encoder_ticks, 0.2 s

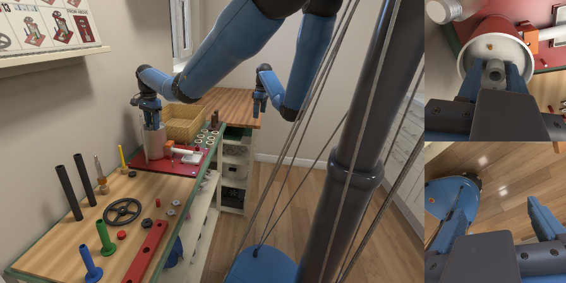R joints 46 1 114 0 -115 -46, 323 -467 142, 0 0 -100, 0 -100 0, 94. L joints -20 46 49 0 -95 -73, 648 6 166, 0 0 -100, -100 6 0, 38. Torso joints 803. Base. Camera -52 629 557, 47 -75 -47, -85 -53 1
2571,2063,3339,2049,742,1525,94,1818,2566,2609,2049,972,1212,38,803,0,0,2048

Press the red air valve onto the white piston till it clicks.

2571,2063,3340,2049,742,1525,94,1818,2564,2653,2049,931,1212,38,803,0,0,2048
